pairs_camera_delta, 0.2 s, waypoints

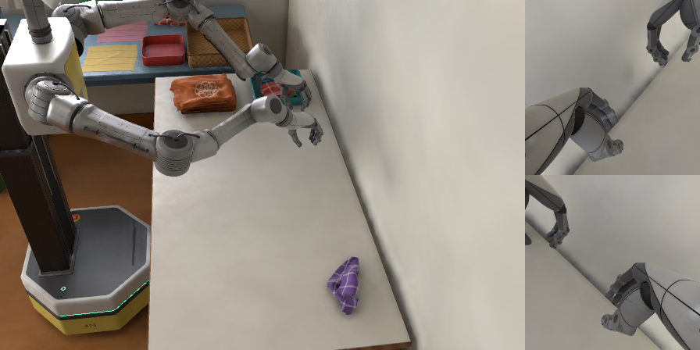R 147 -118 1828, 18 67 72, 92 -37 11, 30, tips 15 27 134, 25 74 136, 7 73 136, -11 74 132. L 127 -253 1993, 18 76 63, -95 -2 30, 30, tips 15 -27 134, 25 -73 135, 7 -73 135, -11 -74 131. Base. Camera 1288, 2 -74 -68

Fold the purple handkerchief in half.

R: position x=+0 y=+1 z=+0 rotation rx=+0.1 ry=+0.0 rz=+0.0 thumb thumb_x=+0 thumb_y=+0 thumb_z=+0 index index_x=+0 index_y=+0 index_z=+0 middle middle_x=+0 middle_y=+0 middle_z=+0 ring ring_x=+0 ring_y=+0 ring_z=+0 | L: position x=+0 y=+0 z=+0 thumb thumb_x=+0 thumb_y=-1 thumb_z=+0 index index_x=+0 index_y=+0 index_z=+0 middle middle_x=+0 middle_y=+0 middle_z=+0 ring ring_x=+0 ring_y=+0 ring_z=+0 | base forward=+0 left=-52 turn_left=+0.0
